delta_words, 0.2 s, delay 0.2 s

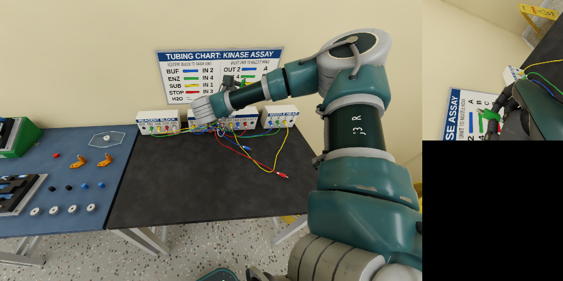R 113 272 553, 16 -12 98, 90 42 -10, 0, tips 16 36 105, 18 57 108, 7 45 63, -10 43 56, -22 42 51. Base. Head -24 46. Camera 597, 0 72 69, 100 0 0

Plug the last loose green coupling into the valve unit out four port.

R left 2 up 4 away 1 tipaway 1 tipright 1t504519490i505479485m500500500r500499500l500500500 B500500500
